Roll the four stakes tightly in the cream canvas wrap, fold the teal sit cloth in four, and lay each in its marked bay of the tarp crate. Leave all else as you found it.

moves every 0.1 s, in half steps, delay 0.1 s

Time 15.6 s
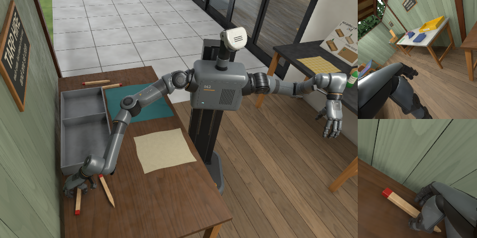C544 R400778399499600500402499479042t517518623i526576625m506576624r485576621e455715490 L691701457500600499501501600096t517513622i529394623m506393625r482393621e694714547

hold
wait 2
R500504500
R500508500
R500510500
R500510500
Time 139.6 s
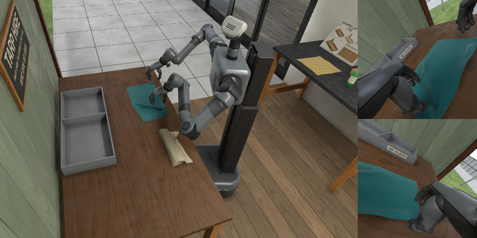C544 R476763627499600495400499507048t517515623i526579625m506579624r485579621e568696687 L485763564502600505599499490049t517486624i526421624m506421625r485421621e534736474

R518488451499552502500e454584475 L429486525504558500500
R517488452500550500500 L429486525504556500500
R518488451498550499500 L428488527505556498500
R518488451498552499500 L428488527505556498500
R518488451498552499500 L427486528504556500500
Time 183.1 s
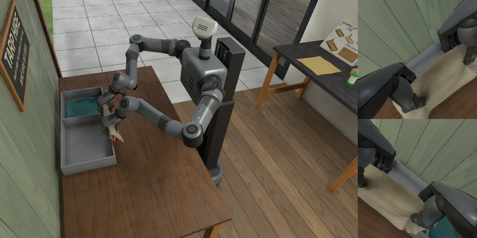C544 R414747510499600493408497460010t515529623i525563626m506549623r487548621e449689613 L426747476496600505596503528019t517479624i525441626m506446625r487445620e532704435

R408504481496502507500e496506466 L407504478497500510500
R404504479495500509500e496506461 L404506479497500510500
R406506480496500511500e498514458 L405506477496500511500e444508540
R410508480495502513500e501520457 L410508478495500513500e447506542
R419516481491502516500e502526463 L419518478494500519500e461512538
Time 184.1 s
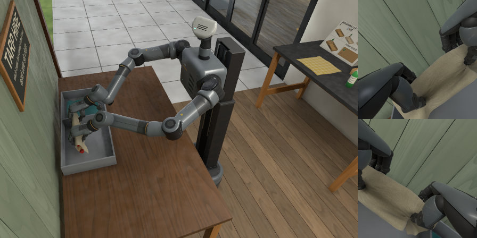C544 R371758499472594482412468465010t515529623i525563626m506549623r487548621e450703595 L383758465467594497591532527019t517479624i525441626m506446625r487445620e510715453

R504544502 L504542502
R517538507501500498500t503516496 L518536505501500498500
R526526510503498490500 L527526508503500490500
R533520511506498485500m500499500e494486515 L533518511503502486500
R536516513507500483500i499484495e492482514 L536516513504502484500e511486481
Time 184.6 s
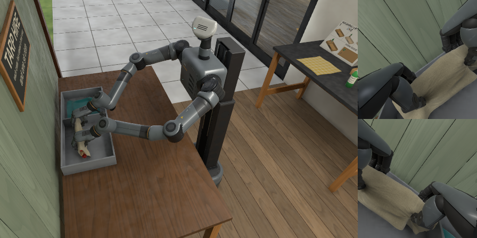C544 R374768500473595482412468464009t515529623i525563626m506548623r487548621e452710594 L386768466468595497591531527019t517479624i525441625m506446625r487445620e512721455

R536514513507500483500t503517495r500499500e496486516 L537514511505502482500
R533512511508498482500i499483495e495484509 L533512511503502481500
R528510511509498480500e495480504 L530510512504502480500
R526508510509498480500 L526510510504502480500
R525508509509498480500 L526510507504502480500
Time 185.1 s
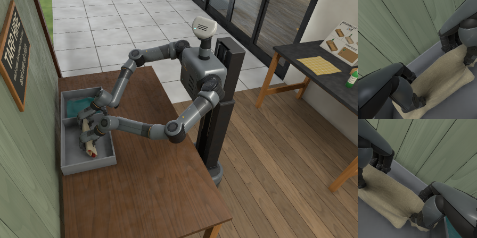C544 R384772504489599488409486462009t515529623i525562626m506548623r487548621e450706597 L396772469485599502595514527019t517479624i525441625m506446625r487445620e514718451

R518504505506498485500 L519508506504502484500
R511502504505498491500 L511508504504500489500
R506502501503498495500
Lm500506498
L500504500
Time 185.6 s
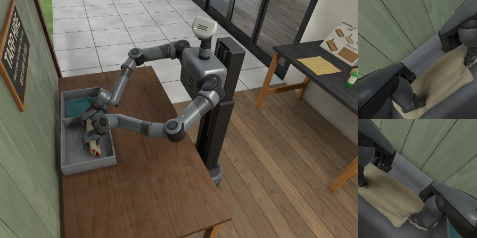C544 R388774505499600493408496461008t516530623i525562626m506548623r487548621e450704597 L400773471495600505596503527019t517479624i524442625m506446625r487445620e513715451

Rm500499499
hold
R500498500
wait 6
R500500500 L500506500
R500504500 L502508501
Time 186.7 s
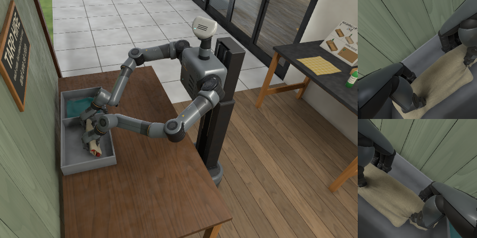C544 R387774505499600493408496461008t515530623i525562626m506547622r487548621e450704597 L400773471495600505596503527018t517479624i524443625m506446625r487445620e513715451

R502508501501500498500 L502512501
R502508501 L502516501
R500498500 L500498500
hold
L498500499500500500500
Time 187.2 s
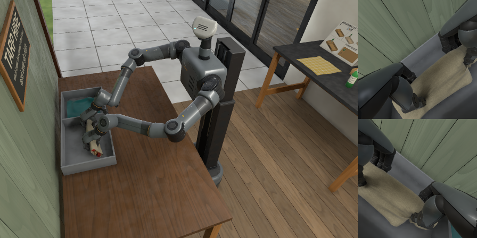C544 R388774505500600493408497461007t516530623i525561626m506547622r487548621e450704597 L400773471495600505596503527018t517479624i524443625m506447625r487446620e513715451

hold
hold
hold
hold
hold
L500500500
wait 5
R506500501t503516496 L508500502
R511502504t502510498i499491497m500506502r499506501 L513502505t501483497i500504498m500500499r500496501
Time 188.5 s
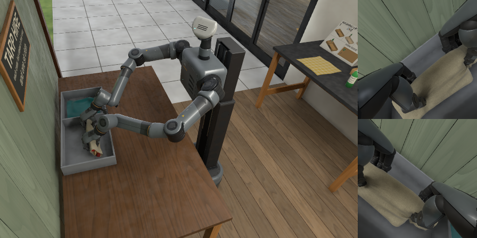C544 R388774505500600493408497461007t516530623i525561626m506547622r487548621e450704597 L400773470496600505596503527018t517479624i524444625m506447625r487446620e513715451

R515502506t502497500i500504499m500515502r499514501 L517504507t500494499i501491500m500490500r499490501
R515502506t501488501i501513499m500525502r498523501 L519506506t500503500i501486500m500479500r498479501
R511504504t501486501i502516499m500519501r498523500 L515508506t500506500i502483500m500483500
R508506502t500488500i501513499m500515500 L507508504t500508500i502484499m500486499
R504506500t500495500i501505500r499508499 L504510502t500504500i501489499m500494499r500496499
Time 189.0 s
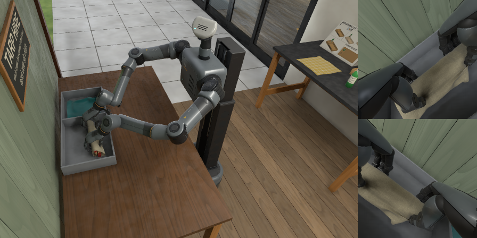C544 R391775506500600493408497461033t517521624i526572625m506569625r485570622e450705599 L404774472496600505596503527035t517480624i526430625m506429625r485427621e516717449

R502508501t500499500i500501500 L502510501t500501500i500497500m500497500
L500510500i500502500r500499500
R500506500 L500508500
Li500502500
hold
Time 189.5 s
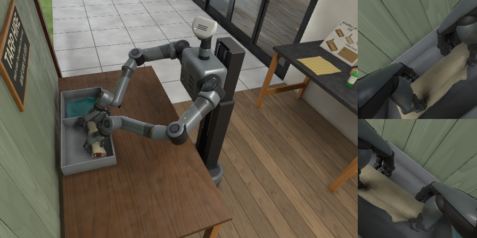C544 R391777506500600493408497461044t517516624i526577625m506577624r485577621e450705599 L404777472496600505596503527045t517484624i526422624m506422625r485423621e516718449

hold
hold
R500498500t500495500i500505500m500505500r500505500 L500498500t500506500i501494501m500494500r499494500
R500496500t500492500i501508500m500508500r499508500 L500496500t500508500i501492501m500493500r499492500
R500492500 L500492500m500494500
R502488501 L500488500
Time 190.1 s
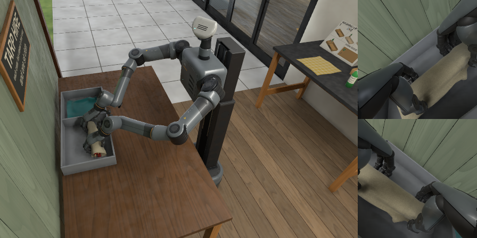C544 R391777506500600493408497461055t517511624i527583625m506583624r484583621e450705599 L404777472496600505596503527056t517489624i527417625m506417625r484417621e516718449

R502478501r500501500 L500478500
R500466500 L500466500501502498500
R500452500 L498452499
R503442499501500498500e495464509 L500442500
R504438500e495460509 L502438501
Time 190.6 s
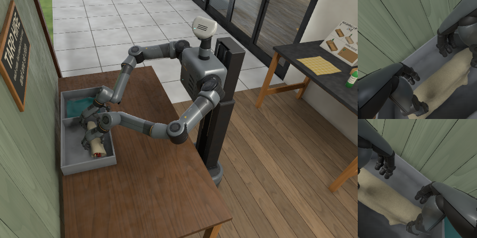C544 R392768506500600493408497461060t517508624i527585625m506584624r484585621e449702601 L404768472496600506596502526060t517491624i527415625m506415625r484415621e516715448

R510438503503500499500 L508438502
R526442507 L521442507
R541448516 L540448515e522470473
R563452523 L564452521e537474466
R580456528 L583454528499500497500
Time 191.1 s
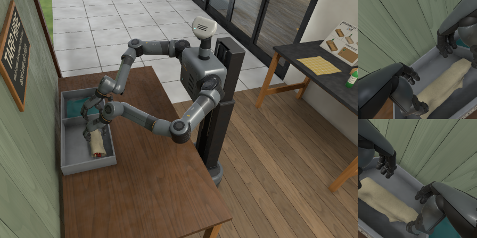C544 R398752509500600494408498461060t517508624i527585625m506585624r484585621e448693606 L410752474496600505596503526060t517491624i527415625m506415625r484415621e519708443

R592456532e507470554 L595458532
R594458533e509470550 L594460533
R587464529e509474542 L587464529
R575468525 L577468526
R554476518 L556476519
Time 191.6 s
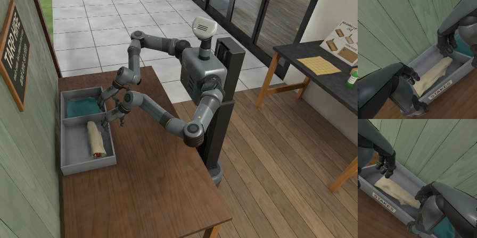C544 R422741517500600494408497461060t517508624i527585625m506585624r484585621e450686620 L434741482496600505596503526060t517492624i527415625m506415625r484415621e533703434

R537486511 L536484513
R518494505 L517494507
L504500502
hold
hold
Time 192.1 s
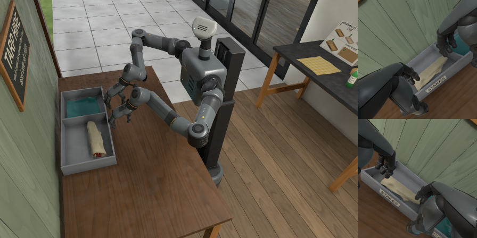C544 R429738519500600494408498461060t517508624i527585625m506585624r484585621e451684623 L441738485497600505596502526060t517492624i527415625m506415625r484415621e538700432

hold
hold
hold
hold
hold
